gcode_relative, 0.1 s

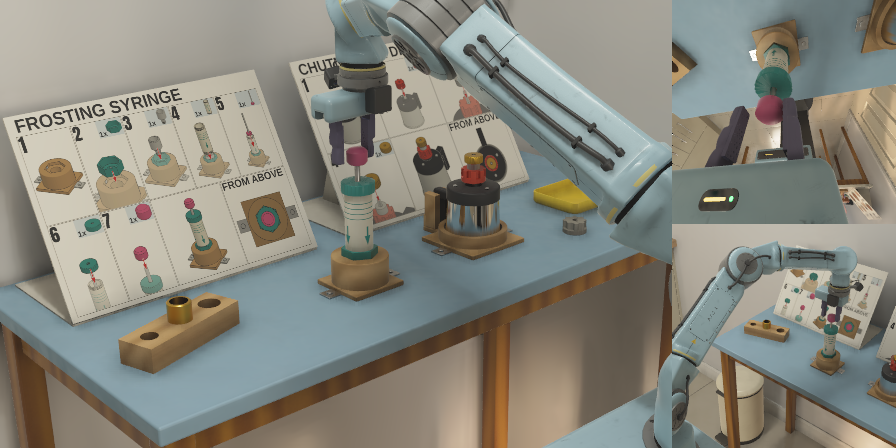R 702 -73 202, 0 1 -100, 0 -100 -1, 42. Base. Camera -460 888 644, 74 -58 -34, -62 -78 -3

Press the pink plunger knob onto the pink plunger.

G91 G1 X0.4 Y-0.8 Z6.7
